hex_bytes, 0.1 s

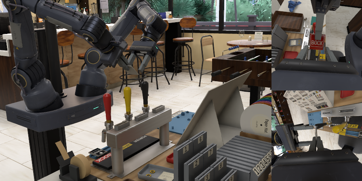R -46 229 1251, 45 70 56, -44 72 -54, 4. L -15 244 1287, -45 71 -54, -77 0 63, 60. Base. Camera 579, -1 25 97, 100 4 0

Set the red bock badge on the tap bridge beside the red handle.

8568087D17C97947A3FFF77182275F8B378C74374A800800800
